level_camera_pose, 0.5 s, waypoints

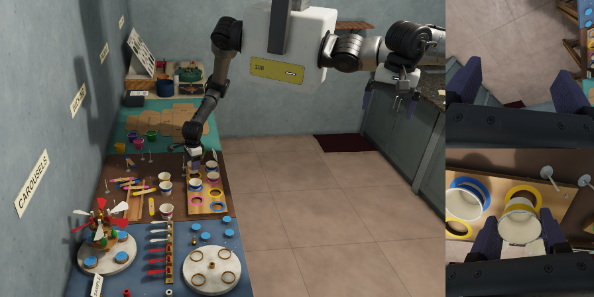R -109 908 1335, 0 100 0, -43 0 90, 52. L 432 373 824, 0 100 0, -88 0 47, 94. Base. Camera 1000, 1 53 85, 100 -3 0
R473727584500600500457500590052 L608593456500600500412500547094 B500500500

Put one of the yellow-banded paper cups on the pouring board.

R474732586500600500463500593052
